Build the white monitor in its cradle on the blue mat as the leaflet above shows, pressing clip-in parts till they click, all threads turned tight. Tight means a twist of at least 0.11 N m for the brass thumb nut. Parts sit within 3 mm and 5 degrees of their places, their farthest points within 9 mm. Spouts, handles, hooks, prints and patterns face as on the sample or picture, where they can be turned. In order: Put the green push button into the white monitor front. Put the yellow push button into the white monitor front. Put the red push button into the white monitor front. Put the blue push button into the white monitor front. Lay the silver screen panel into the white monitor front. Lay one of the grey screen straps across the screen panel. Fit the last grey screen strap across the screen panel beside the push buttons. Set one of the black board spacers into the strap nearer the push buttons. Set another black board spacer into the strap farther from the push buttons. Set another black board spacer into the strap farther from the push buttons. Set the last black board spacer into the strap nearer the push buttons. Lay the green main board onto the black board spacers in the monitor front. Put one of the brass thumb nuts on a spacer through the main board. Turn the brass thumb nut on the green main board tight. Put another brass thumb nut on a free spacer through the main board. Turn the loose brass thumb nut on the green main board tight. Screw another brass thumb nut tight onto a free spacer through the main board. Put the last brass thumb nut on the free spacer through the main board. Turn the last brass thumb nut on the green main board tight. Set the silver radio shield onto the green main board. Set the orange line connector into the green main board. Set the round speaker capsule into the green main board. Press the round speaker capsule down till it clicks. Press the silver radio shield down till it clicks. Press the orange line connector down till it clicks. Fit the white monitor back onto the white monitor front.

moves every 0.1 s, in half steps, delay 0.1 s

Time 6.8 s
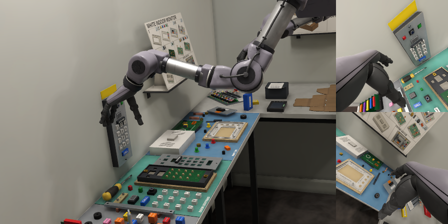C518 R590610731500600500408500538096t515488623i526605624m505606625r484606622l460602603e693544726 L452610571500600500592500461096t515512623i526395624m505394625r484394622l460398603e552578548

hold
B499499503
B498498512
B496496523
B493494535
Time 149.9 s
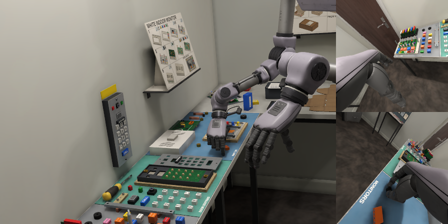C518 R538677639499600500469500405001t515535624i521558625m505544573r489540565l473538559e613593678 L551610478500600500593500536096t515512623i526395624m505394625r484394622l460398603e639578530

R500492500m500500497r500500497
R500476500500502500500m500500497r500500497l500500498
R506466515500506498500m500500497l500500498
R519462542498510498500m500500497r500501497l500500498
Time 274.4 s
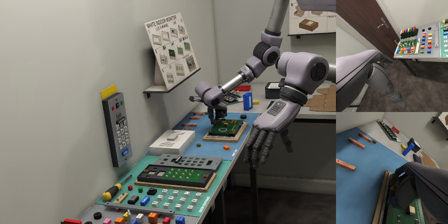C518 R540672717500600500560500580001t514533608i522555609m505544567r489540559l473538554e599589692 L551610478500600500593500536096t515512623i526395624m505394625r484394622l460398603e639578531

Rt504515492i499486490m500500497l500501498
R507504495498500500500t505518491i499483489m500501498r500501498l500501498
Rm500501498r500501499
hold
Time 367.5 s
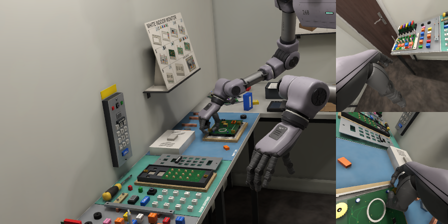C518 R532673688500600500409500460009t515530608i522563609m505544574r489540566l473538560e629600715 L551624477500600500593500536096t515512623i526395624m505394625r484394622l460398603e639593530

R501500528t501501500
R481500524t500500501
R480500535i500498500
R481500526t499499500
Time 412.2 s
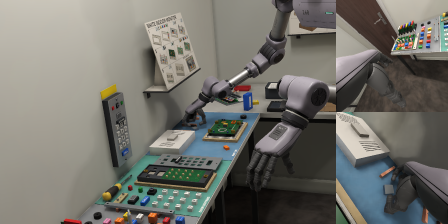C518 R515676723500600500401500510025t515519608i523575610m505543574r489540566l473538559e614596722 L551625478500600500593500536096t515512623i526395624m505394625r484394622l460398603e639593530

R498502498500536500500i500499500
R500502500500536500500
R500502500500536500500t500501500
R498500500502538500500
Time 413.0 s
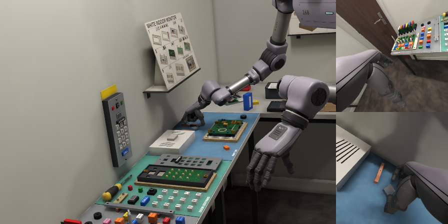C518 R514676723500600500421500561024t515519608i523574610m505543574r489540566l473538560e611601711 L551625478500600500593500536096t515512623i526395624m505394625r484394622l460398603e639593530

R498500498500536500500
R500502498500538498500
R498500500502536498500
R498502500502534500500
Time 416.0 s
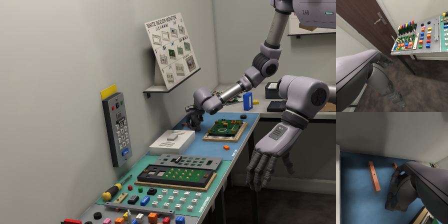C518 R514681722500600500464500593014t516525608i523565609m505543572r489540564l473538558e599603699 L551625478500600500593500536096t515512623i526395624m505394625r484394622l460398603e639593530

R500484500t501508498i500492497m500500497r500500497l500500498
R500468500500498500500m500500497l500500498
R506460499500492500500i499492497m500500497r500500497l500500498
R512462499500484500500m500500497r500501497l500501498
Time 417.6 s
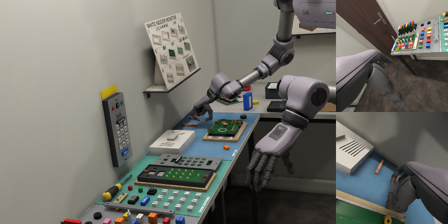C518 R526669720500600501410500544014t515526608i522565610m505544563r488542556l472540551e626595724 L551625478500600500593500536096t515512623i526395624m505394625r484394622l460398603e639593530

R520494498500464500500
R522494495500464500500
R522494497500462500500
R520494498498464500500
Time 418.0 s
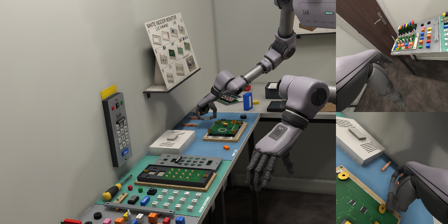C518 R531667719500600501402500519014t515526608i522565610m505544563r488542556l472540551e630589732 L551625478500600500593500536096t515512623i526395624m505394625r484394622l460398603e639593530

R520494498498464500500
R522494495500464500500
R522494495500462500500
R522494495500462500500
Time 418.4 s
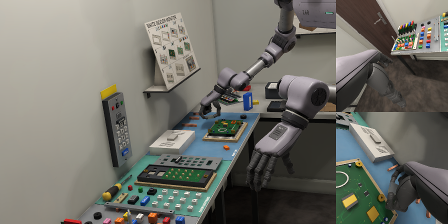C518 R535666718500600501400500491014t515526608i522565610m505544563r488542556l472540551e631583739 L551625478500600500593500536096t515512623i526395624m505394625r484394622l460398603e639593530

R520494498500464500500
R522494497500464498500
R522494495498464498500
R520494498498462500500
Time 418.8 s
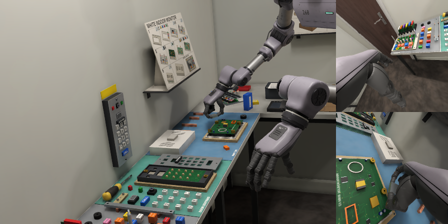C518 R540665717500600501407500464014t515526608i522565610m505544563r488542556l472540551e630575746 L551625478500600500593500536096t515512623i526395624m505394625r484394622l460398603e639593530

R522494497500462500500
R522494495500464500500
R522494495500462498500
R520496498500462498500
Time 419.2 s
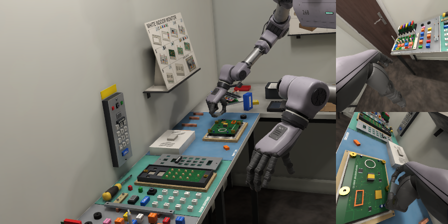C518 R544664717499600500420500440014t515526608i522565610m505544563r488542556l472540551e625567752 L551625478500600500593500536096t515512623i526395624m505394625r484394622l460398603e639593530

R518496498500464500500
R516498496500468500500
R514502496500472498500
R510506499500476498500
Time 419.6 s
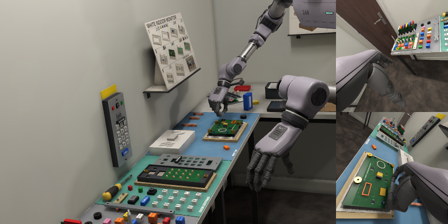C518 R548663716499600501438500422014t515526608i522565610m505544563r488542556l472540551e619561756 L551625478500600500593500536096t515512623i526395624m505394625r484394622l460398603e639593530

R510518499500484500500
R510530497500490500500
R510536497
R502532498498498498500
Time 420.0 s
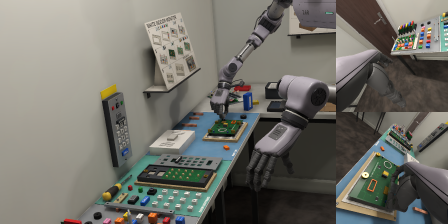C518 R550668716500600501447500415014t515526608i522565610m505544563r488542556l472540551e621567752 L551625478500600500593500536096t515512623i526395624m505394625r484394622l460398603e639593530

R500518500
R500508500500500500500
R500502502t501507498i500491495m500501500r500501499
hold
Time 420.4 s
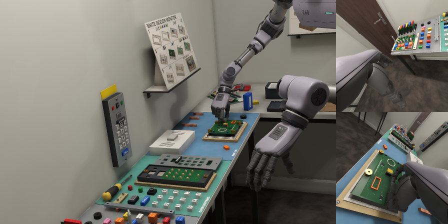C518 R550672716500600500447500415014t515526608i522565610m505544563r488542556l472540551e621570750 L551625478500600500593500536096t515512623i526395624m505394625r484394622l460398603e639593530

hold
hold
R500500498500504500500
R500500498500506500500
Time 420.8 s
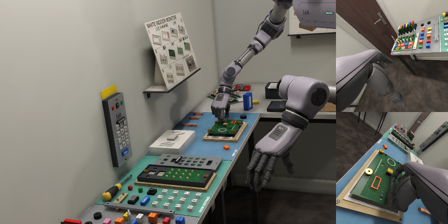C518 R550672716500600500446500416014t515526608i522564610m505545563r488543555l472540551e621570750 L551625478500600500593500536096t515512623i526395624m505394625r484394622l460398603e639593530

R500504498502506500500
R500506498502506500500
R500504498500504500500
R500502500
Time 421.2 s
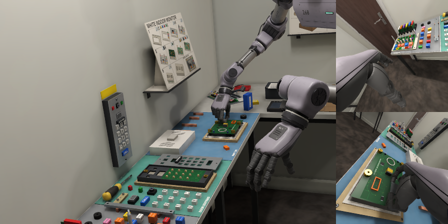C518 R550672715500600501443501418014t515526608i522564610m505545563r488543555l472540551e623572749 L551625478500600500593500536096t515512623i526395624m505394625r484394622l460398603e639593530

hold
hold
R500500500500502500500t501505499i500493497
Rt500502500i500498499
Rt500499500i500501500
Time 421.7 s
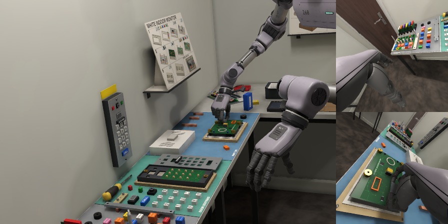C518 R550673715500600501442501419015t515525609i522564610m505545563r488543555l472540551e623572749 L551625478500600500593500536096t515512623i526395624m505394625r484394622l460398603e639593530

hold
Ri500501500
Rt500499500
R500498500t500496500i500503500
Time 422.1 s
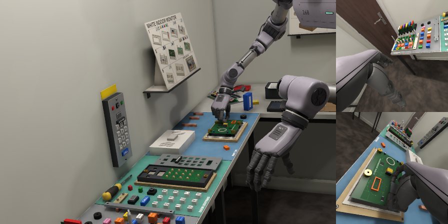C518 R550673715500600501442501419017t515524609i523567610m505545563r488543555l472540551e623572749 L551625478500600500593500536096t515512623i526395624m505394625r484394622l460398603e639593530

R500496500t501494500i501506499m500499503r500499503l500499502
R500488502t501496500m500498507r500497506l500499504
R500478502500498500500t501500500i500503500m500498507r500497507l501498505
R500474500t500502500m500499507r500498506l500499505
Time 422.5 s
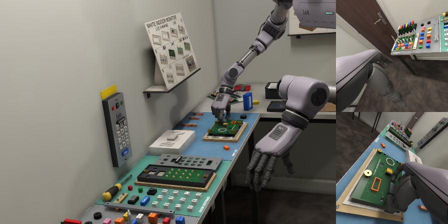C518 R550671715500600501442500418024t515519609i523572609m505544568r488541560l473539554e622569751 L551625478500600500593500536096t515512623i526395624m505394625r484394622l460398603e639593530

R500476500m500500505r500500504l500499504
R500486500r500500503
R500494500
hold
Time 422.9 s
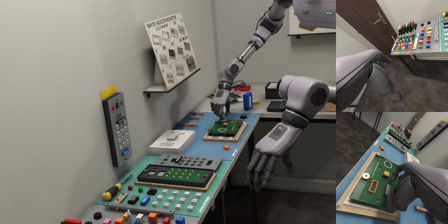C518 R550667715500600501443501418022t515521609i523572610m505543574r489540565l473537559e621565754 L551625478500600500593500536096t515512623i526395624m505394625r484394622l460398603e639593530

hold
R499500488501494506500
R499500472501490512500
R496500452502486516500
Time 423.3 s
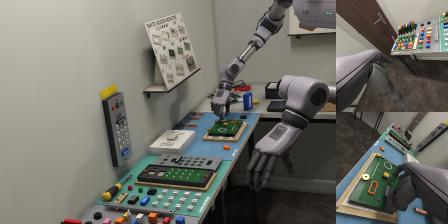C518 R550667713496600501446499416022t515521609i523572610m505543574r489540566l473537559e622566753 L551625478500600500593500536096t515512623i526395624m505394625r484394622l460398603e639593530

R495500438502480520500
R491500429501478524500
R491502423501476526500
R492502420501476528500
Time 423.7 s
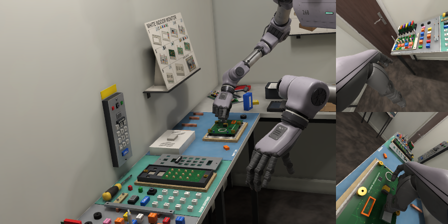C518 R548667698479598500460492409022t515521609i523572610m505543574r489540566l473537559e630577744 L551625478500600500593500536096t515512623i526395624m505394625r484394622l460398603e639593530

R493500422503474528500
R493500422503474528500
R491500421501474528500
R491502423501474528500
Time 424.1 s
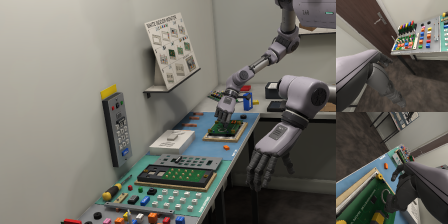C518 R546667681460591496481487403022t515521609i523572610m505543574r489540566l473537559e636589732 L551625478500600500593500536096t515512623i526395624m505394625r484394622l460398603e639593531

R491502425501474528500
R491502425501476526500
R491502425501476526500
R491504429503478524500
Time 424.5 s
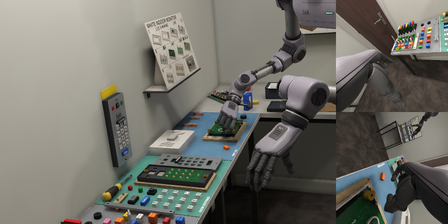C518 R543667664443581488502487401022t515521609i523572610m505543574r489540566l473537559e638597717 L551625478500600500593500536096t515512623i526395624m505394625r484394622l460398603e639593531

R490508437502480520500
R495520454502484516500
R496532470499490512500
R499536488499494506500
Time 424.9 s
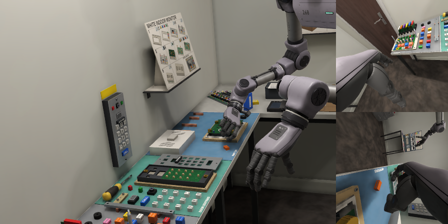C518 R542670653435574482515489402022t515521609i523572610m505543574r489540566l473537559e637602707 L551625478500600500593500536096t515512623i526395624m505394625r484394622l460398603e639593530

R500532496500496502500
R500520502
R502510500500500500500
hold
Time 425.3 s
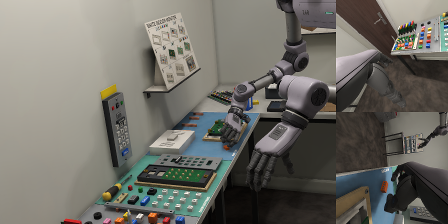C518 R542675653434573481517489402022t515521609i523572610m505543574r489540566l473537559e635603706 L551625478500600500593500536096t515512623i526395624m505394625r484394622l460398603e639593530

hold
hold
R500504502500496500500
R502510502500492500500
R502514502500492500500
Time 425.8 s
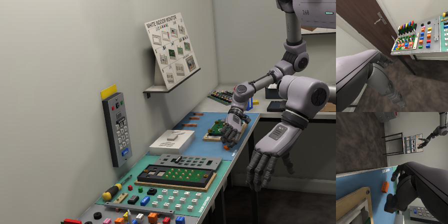C518 R542676653435573480519489402022t515521609i523572610m505543574r489540566l473537559e634603706 L551625478500600500593500536096t515512623i526395624m505394625r484394622l460398603e639593530

R502514500500494500500
R502514498500496500500
R500516500
hold
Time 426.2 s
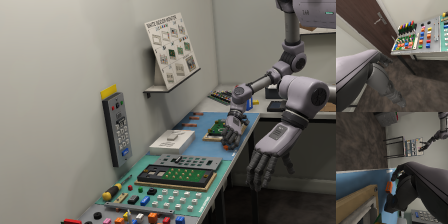C518 R542679653436573477522489403022t515521609i523572610m505543574r489540566l473537559e632603706 L551625478500600500593500536096t515512623i526395624m505394625r484394622l460398603e639593530

hold
Rt501501500i500499500
Rt501504500i500495500
hold
hold
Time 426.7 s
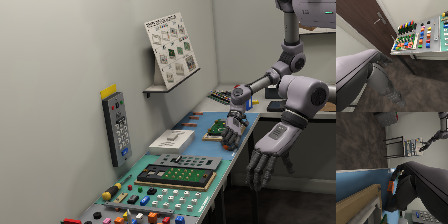C518 R542680653436573477523489403018t516524608i523569609m505543574r489540566l473537559e632603706 L551625478500600500593500536096t515512623i526395624m505394625r484394622l460398603e639593530

Rt500502500i500495500
hold
Rt500501500i500495500
Rt500502500i500495500
Rt500499500i500499500
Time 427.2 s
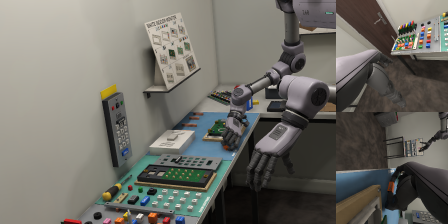C518 R542680653436573477523489403014t516526609i523565610m505543574r489540566l473537559e632603706 L551625478500600500593500536096t515512623i526395624m505394625r484394622l460398603e639593530

Rt500501499i500498499m500500499r500500499l500500499
R500500502t500503498i500497498m500500497r500500497l500500497
R502488502502500496500t501504499i500495499
R502476502503500492500i500497499m500500497r500500497
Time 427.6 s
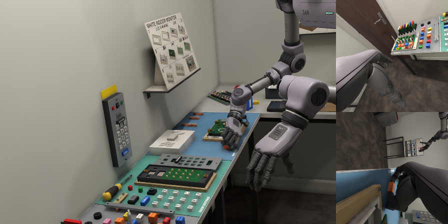C518 R542679653437574477522489403013t515526608i522564609m505543571r489540563l473537557e632603706 L551625478500600500593500536096t515512623i526395624m505394625r484394622l460398603e639593530

R500478500504500485500t500502500i500498500m500500497r500500497l500501498
R500490500507500477500m500500497r500501498
R498494498509502471500
R498494496510502469500
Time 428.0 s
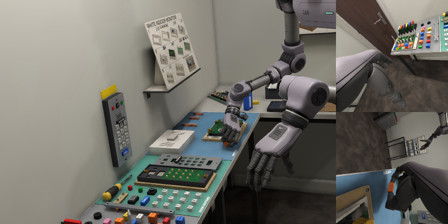C518 R543676653449584481520491403013t515526608i522564610m505543568r489541561l473538555e631604705 L551625478500600500593500536096t515512623i526395624m505394625r484394622l460398603e639593530

R498496498512502466500
R498496498512502466500
R496496500512502464500
R496498498510502463500
